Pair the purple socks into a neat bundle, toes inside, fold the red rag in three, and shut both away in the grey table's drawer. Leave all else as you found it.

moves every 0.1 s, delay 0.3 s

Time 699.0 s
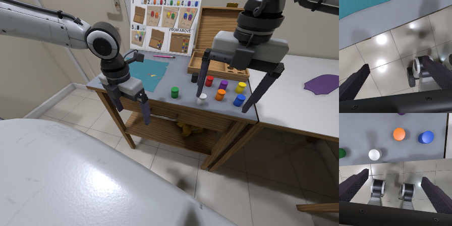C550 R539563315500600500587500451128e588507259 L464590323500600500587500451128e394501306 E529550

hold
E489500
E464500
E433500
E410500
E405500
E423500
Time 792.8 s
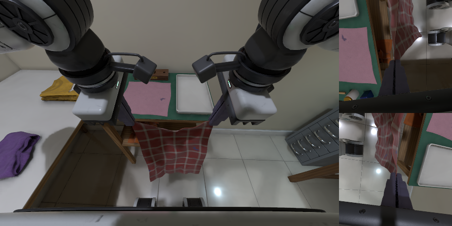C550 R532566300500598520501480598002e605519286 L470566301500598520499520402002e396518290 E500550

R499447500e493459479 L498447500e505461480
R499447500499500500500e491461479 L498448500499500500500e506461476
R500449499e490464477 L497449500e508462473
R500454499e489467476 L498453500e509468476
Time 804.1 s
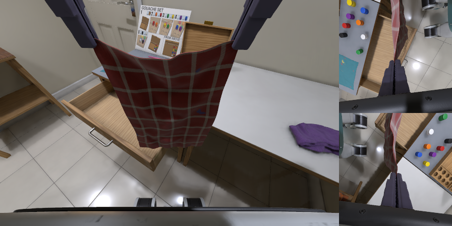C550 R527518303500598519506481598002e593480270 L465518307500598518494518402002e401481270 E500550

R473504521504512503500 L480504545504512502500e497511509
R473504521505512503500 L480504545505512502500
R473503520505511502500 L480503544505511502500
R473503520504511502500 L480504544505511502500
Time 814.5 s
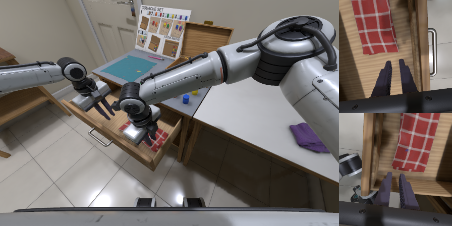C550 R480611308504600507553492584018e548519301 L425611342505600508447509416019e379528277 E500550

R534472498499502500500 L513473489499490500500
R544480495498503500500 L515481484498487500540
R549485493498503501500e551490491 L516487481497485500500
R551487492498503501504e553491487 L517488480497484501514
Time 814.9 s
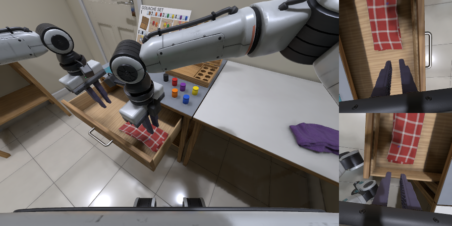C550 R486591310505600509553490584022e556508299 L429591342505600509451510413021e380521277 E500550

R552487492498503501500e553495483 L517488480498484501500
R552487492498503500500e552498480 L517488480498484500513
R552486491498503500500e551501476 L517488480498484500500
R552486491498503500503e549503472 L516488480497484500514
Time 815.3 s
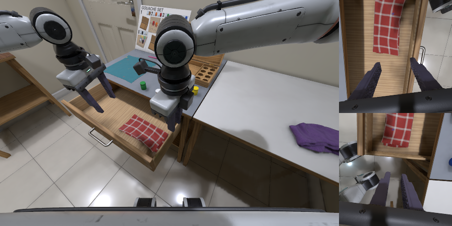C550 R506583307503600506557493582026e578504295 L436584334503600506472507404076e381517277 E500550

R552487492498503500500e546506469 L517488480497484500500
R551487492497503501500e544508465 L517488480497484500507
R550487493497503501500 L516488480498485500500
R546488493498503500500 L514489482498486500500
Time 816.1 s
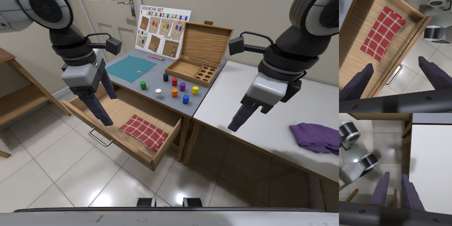C550 R551571299499600501564500577029e619509268 L450573317500600501519501402110e385509278 E500550

hold
hold
R501500500 L501500501
B500500496
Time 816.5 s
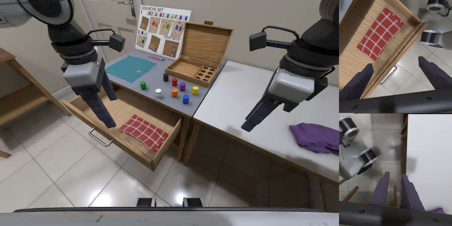C550 R557569298500600500565500576029e623511263 L452572314500600500525500403110e386508278 E500550

L500500500 B500500488
B500500479
L500500500 B500500471
B500500463
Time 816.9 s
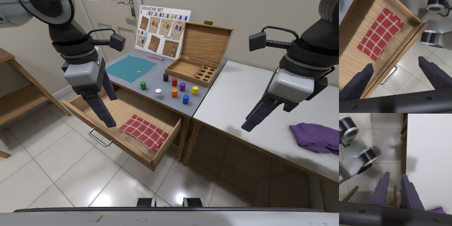C550 R557569298500600500565500576029e623511263 L452572314500600500525500403110e386508278 E500550

L501500500 B500500455
B500500447
R501501499 B500500441
B500500436
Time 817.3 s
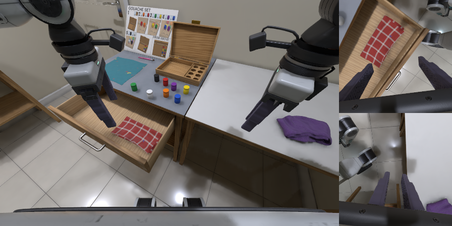C550 R557569298500600500565500576029e623511263 L452572314500600500525500403110e386508278 E500550

B500500431
L500500501 B500500427
B500500424
L501500500 B500500421
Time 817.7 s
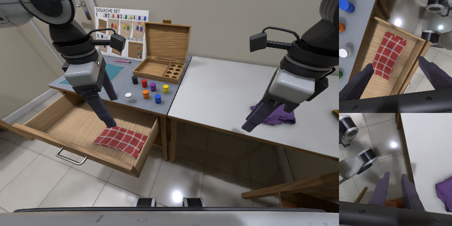C550 R557570298500600500565500576029e623511263 L452572314500600500525500403110e387508279 E500550

B500500420
B500500420
B500500420
B500500421
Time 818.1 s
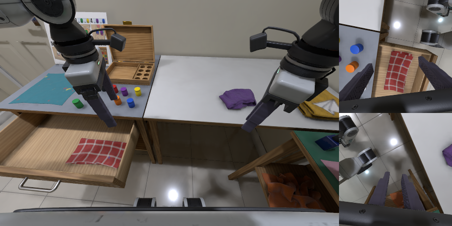C550 R557570298500600500565500576029e623511263 L452572315500600500525500403110e387508279 E500550

B500500424
B500500428
B500500432
B500500436
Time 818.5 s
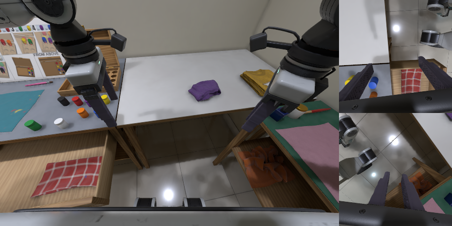C550 R557570298500600500565500576029e623511263 L453572315500600500525500403110e387508279 E500550

B500500442
L499500500 B500500449
B500500456
B500500464
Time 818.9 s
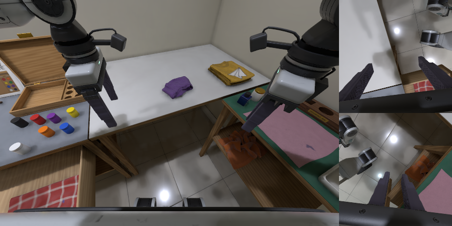C550 R557570298500600500565500576029e623511263 L453572315500600500525500403110e387508279 E500550

B500500472
R499499501 B500500480
L499500499 B500500489
hold
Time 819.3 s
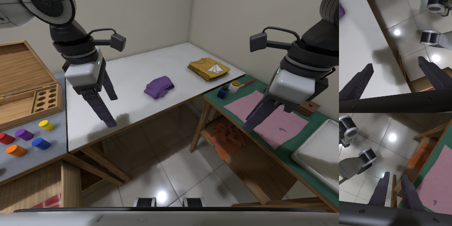C550 R557570298500600500565500576029e623511263 L452572315500600500525500403110e387508279 E500550

hold
hold
hold
L503501507500498499503
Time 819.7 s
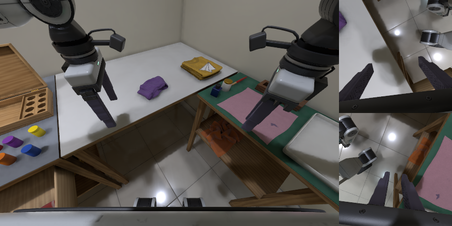C550 R557569298500600500565500576029e623511263 L452572314500600500525500403110e386508278 E500550

L506502516501495499506
L511503527502491498500
L515504537503487497509
L517504543503485496500
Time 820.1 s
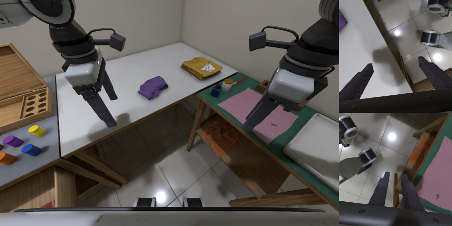C550 R557569298500600500565500576029e623511263 L453572316501600500526500403110e387508279 E500550

L517504545503484496500e523501518
L518504546504484496500e525499517
L518505547504484496505e526502517
L518505547504484496500e527505517
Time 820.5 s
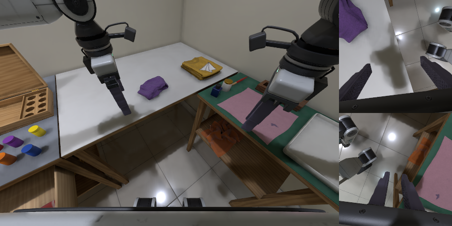C550 R557569298500600500565500576029e623511263 L459574330504600503543501410119e394509286 E500550

L518504547504485496503e530506517
L518504547504485496500e532507516
L517505546504484496500e534508515
L516506544504485496500
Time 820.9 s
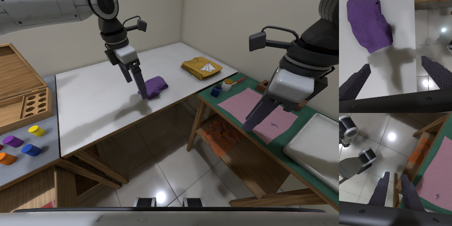C550 R557569298500600500565500576029e623511263 L467576351508599509564502423124e406510293 E500550

L514508539504487497500
L510514527503491498500
L507518516502495499500
L503516508
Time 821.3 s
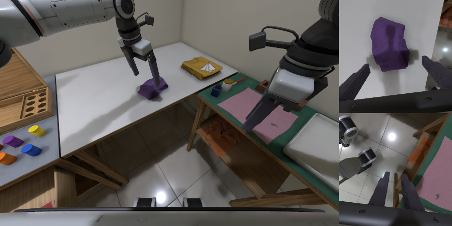C550 R557569298500600500565500576029e623511263 L474578370511598515580500440127e421514300 E500550

L501512503
L500506500
hold
hold
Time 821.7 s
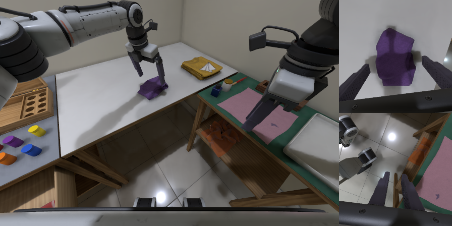C550 R557569298500600500565500576029e623511263 L477585379512598519585500447127e429520303 E500550

hold
L500504500
L500510500
L500517500
L500520500
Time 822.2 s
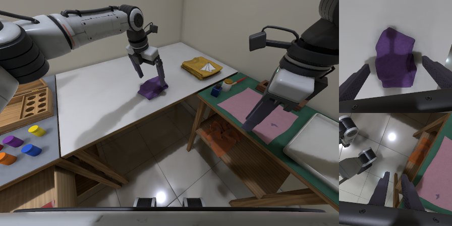C550 R557569298500600500565500576029e623511263 L477586379512597519585500447127e429520303 E500550

L500522500e500507501
L500521500
L500515500
L499510500
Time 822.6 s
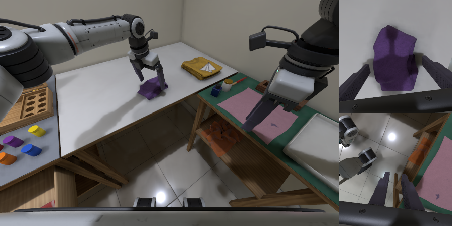C550 R557569298500600500565500576029e623511263 L477593379512598519585500447127e428523303 E500550

L499505501
hold
hold
L500501500500499500460
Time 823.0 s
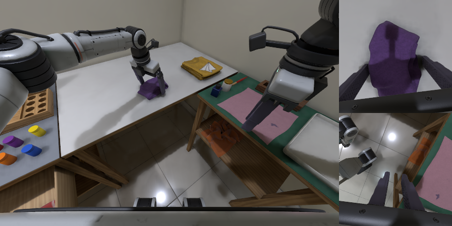C550 R557569298500600500565500576029e623511263 L477600379512598519585500447127e428526304 E500550

L500501500500499500460
L500501500500500500460
hold
L500501500500500500460
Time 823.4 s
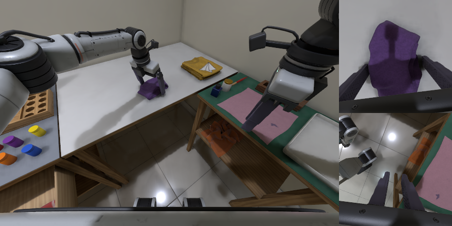C550 R557569298500600500565500576029e623511263 L477600379512597519585500447127e428526304 E500550

L500501500500500500490
L499501501500500500490
L499501500500500500490
L500501500500500500490
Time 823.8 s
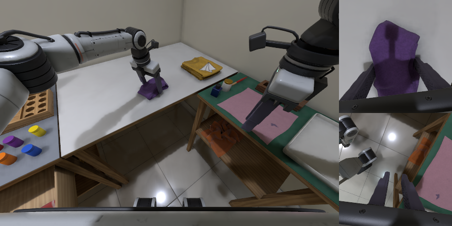C550 R557569298500600500565500576029e623511263 L478600379512597519585500448083e428526304 E500550

L501501500500500500490
L501501500500500500490
L500501500500500500490
L500501500500500500490
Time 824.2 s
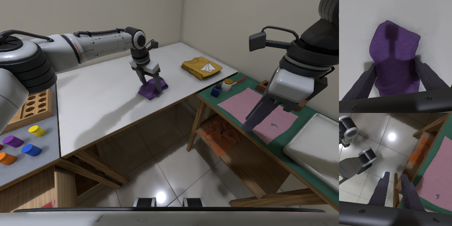C550 R557569298500600500565500576029e623511263 L477600379512597519585500448074e428526304 E500550

L501501500500500500490
L501501500500500500490
L500501501500500500490
L500501501500500500490
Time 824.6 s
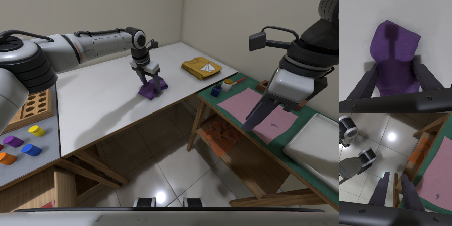C550 R557569298500600500565500576029e623511263 L477600379512597519585500448075e428526304 E500550

L501501500501500500490
L501501500501500500490
L500501500500500500490
L499501501500500500490
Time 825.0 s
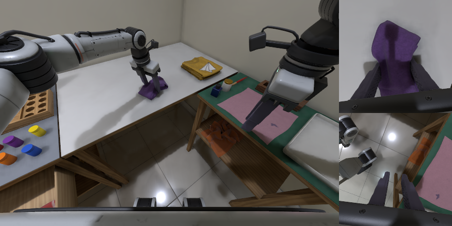C550 R557569298500600500565500576029e623511263 L477600379512598519585500448065e429527304 E500550

L499501501500500500490
L499501501500500500490
L500501500500500500490
L500501500500500500490
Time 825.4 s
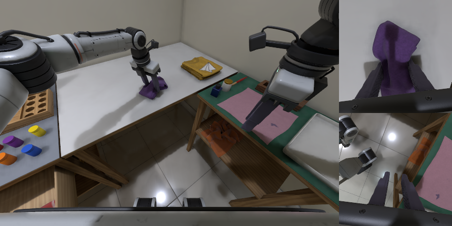C550 R557569298500600500565500576029e623511263 L478600379512597519585500448055e428526304 E500550

L500501500500500500490
L500501500500500500490
L500501500500500500490
L500501500500500500490
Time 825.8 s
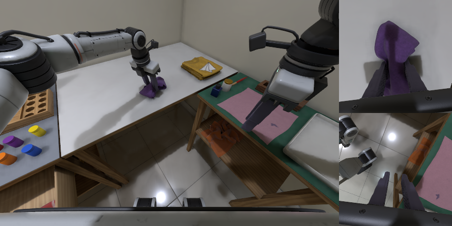C550 R557569298500600500565500576029e623511263 L477600379512597519585500448035e428526304 E500550

hold
hold
L500501501500500500490
L500501500500500500490
L500501500500500500490
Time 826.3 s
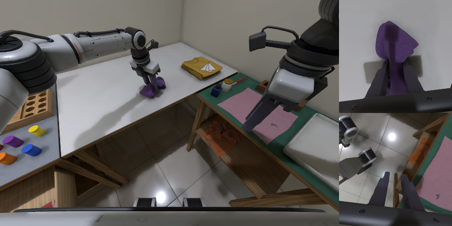C550 R557569298500600500565500576029e623511263 L477600379512597519585500448026e428526304 E500550

hold
hold
L500501500500500500494
hold
L501500500
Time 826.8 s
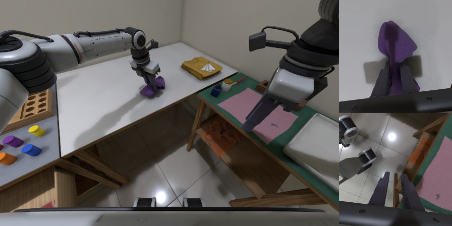C550 R557569298500600500565500576029e623511263 L477600379512597519585500448019e428526304 E500550

L501494500
L500486500
L500475501
L500466500
L499463498499498501500e504481497
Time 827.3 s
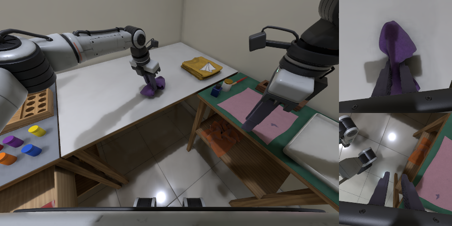C550 R557569298500600500565500576029e623511263 L477598379512597519585500448018e428526303 E500550

L496465496499495501500e501480496
L494472492498492500500e497482496
L491479489496488500500
L488483486495485501500
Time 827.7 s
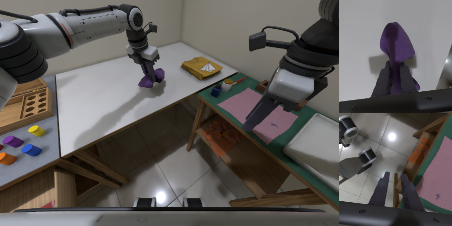C550 R557569298500600500565500576029e623511263 L477584378511598519586500450017e428520303 E500550

L487485485495483501500
L487486484495483501500
L488485484495483500500
L488485484495483500500
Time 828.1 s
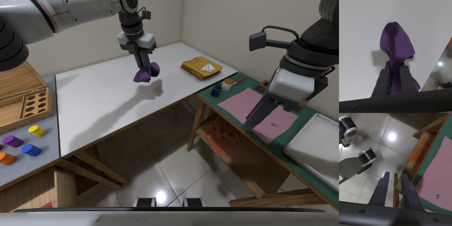C550 R557569298500600500565500576029e623511263 L473574373507599515594498467017e426513301 E500550

L488485484495484501500
L488486484495484501500
L488486484495483501500e495488494
L488486485495484501500
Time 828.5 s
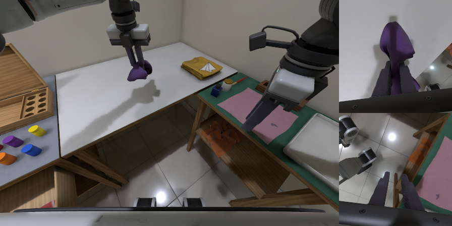C550 R557569298500600500565500576029e623511263 L467568366503599510600497493017e422508299 E500550

L490487486495485500500
L492491489496489500500
L495493493498493501500
hold
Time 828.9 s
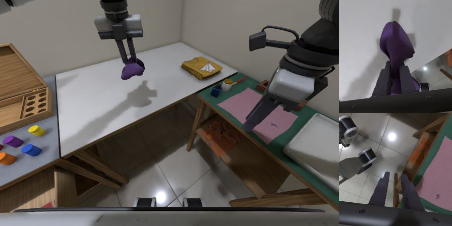C550 R557569298500600500565500576029e623511263 L462562359500600503598499517017e420504296 E500550

L499499499500499500500
hold
L500500500
hold
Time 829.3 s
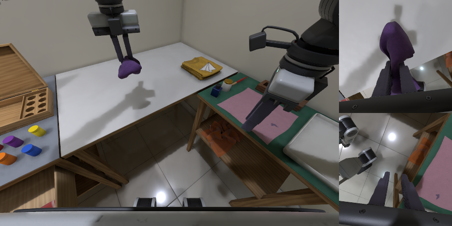C550 R557569298500600500565500576029e623511263 L460559357500600500596500526017e418502295 E500550

hold
hold
B500500501
B500500507
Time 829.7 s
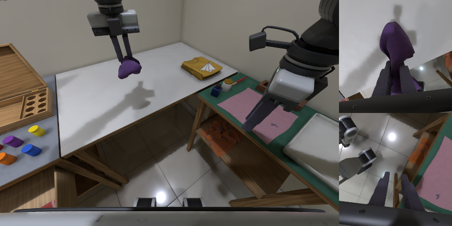C550 R557569298500600500565500576029e623511263 L460559357500600500596500526017e418502295 E500550

B501500516
B502500526
B503500534
R499500500 L499500500 B503500542
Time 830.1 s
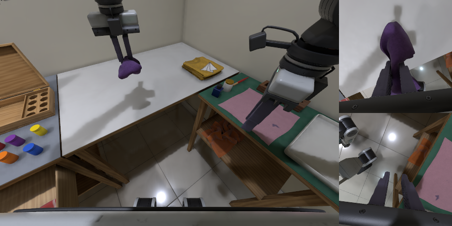C550 R557569298500600500565500576029e623511263 L460559357500600500596500526017e418502295 E500550

L499500500 B503500550
L498500500500499500500 B504500558
R500500501 B504500564
B504501569
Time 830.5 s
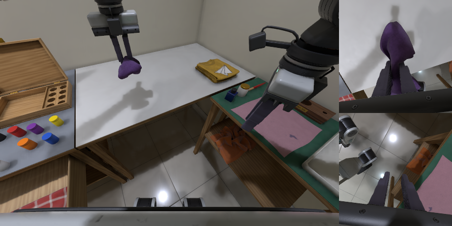C550 R557569298500600500565500576029e623511264 L460559357500600500596500526017e418502295 E500550

R499500500 B505501573
B505500576
L500500500 B505500578
B505500579
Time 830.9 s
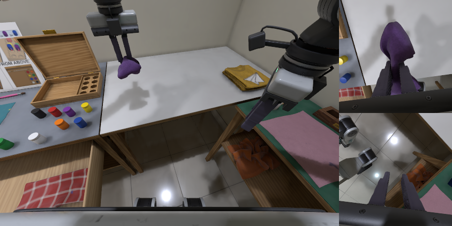C550 R557569299500600500565500576029e624511260 L459559357500600500596500527016e420502297 E500550

B506501580
B506501579
B505500576
B504500573
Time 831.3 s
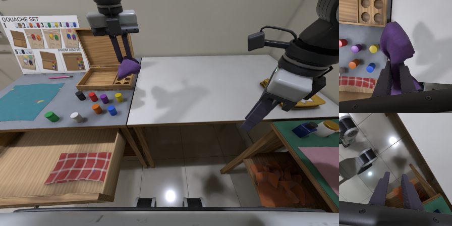C550 R557569298500600500565500576029e624511260 L459559357500600500596500527016e420502297 E500550

B504500569
B504500564
B504500557
B504500550
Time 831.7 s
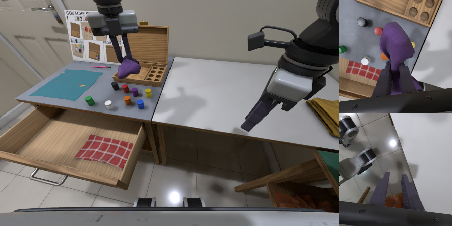C550 R557569298500600500565500576029e624511260 L459559357500600500596500527016e420502297 E500550

R501500500 L501500500 B503500543
B502500535
B502501526
B501500516
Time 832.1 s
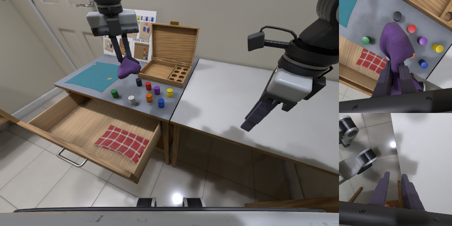C550 R557569298500600500565500576029e623511262 L459559357500600500596500527016e419502296 E500550

R501500499 L501500501 B500500507
hold
hold
hold
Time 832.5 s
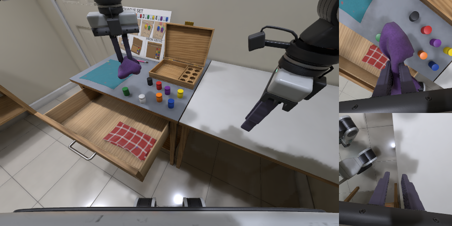C550 R557569298501600500565500576029e623511263 L460560357500600500596500527016e418502295 E500550

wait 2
L494501498500502500500
L486503496500506500500
L474505494500510500500
L465508492500514500500
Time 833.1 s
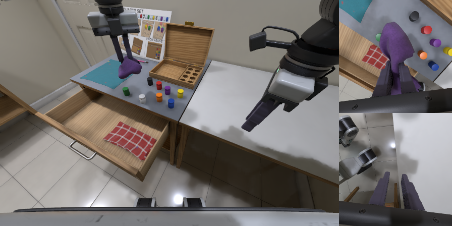C550 R557569298500600500565500576029e623511263 L460559357500600500596500527016e418502295 E500550

L460510490500516500500
L458510489499517500500e467506484
L458509489499517500500e470505483
L458509490500518500500e471507483
